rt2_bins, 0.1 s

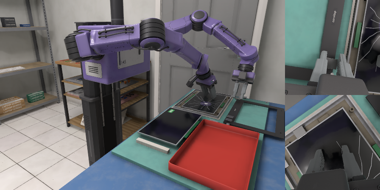R 443 256 38, 18 44 -88, 93 -37 0, 38. L 576 269 53, -1 -42 -91, -100 -4 3, 23. Base. Camera 738 -746 400, -55 76 -35, 81 59 -1

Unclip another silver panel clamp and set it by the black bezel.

0 128 128 128 128 128 128 152 128 128 125 128 128 128 255 128 128 128
